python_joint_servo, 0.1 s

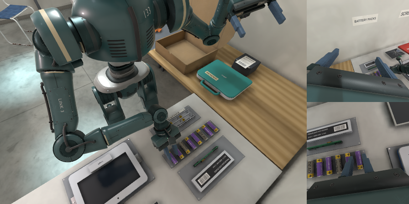R joints 48 23 -86 106 -164 85 84, 437 -33 57, 56 0 -83, 1 -100 1, 27. L joints 11 51 47 144 -99 89 -2, 366 327 475, 90 -30 -32, -39 -88 -28, 110. Torso joints 471. Base. Camera 564 -229 722, -48 35 -80, 58 82 1
right.servo_j([0.840, 0.394, -1.504, 1.857, -2.865, 1.480, 1.468])
right.gripper.move(0.027)
left.servo_j([0.196, 0.882, 0.820, 2.510, -1.732, 1.552, -0.035])
left.gripper.move(0.110)
torso.move(0.471)
base.move(0.000, 0.000, 0.000)

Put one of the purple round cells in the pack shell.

right.servo_j([0.867, 0.382, -1.583, 1.796, -2.865, 1.412, 1.525])
left.servo_j([0.198, 0.884, 0.820, 2.509, -1.731, 1.552, -0.034])
